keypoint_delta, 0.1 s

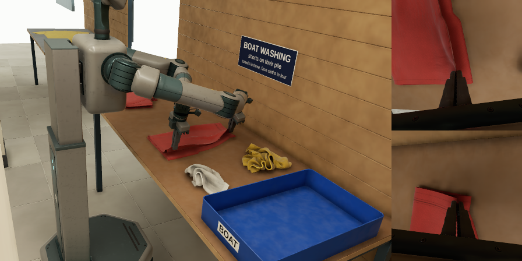R 259 767 1819, -4 90 44, 45 41 -79, 4. L -43 754 1526, -11 97 20, 48 23 -85, 2. Base. Camera 1611, 3 40 92, 100 -8 0

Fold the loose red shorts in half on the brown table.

R505508491491488516494495511 L506508488494497511499498504 B500500500
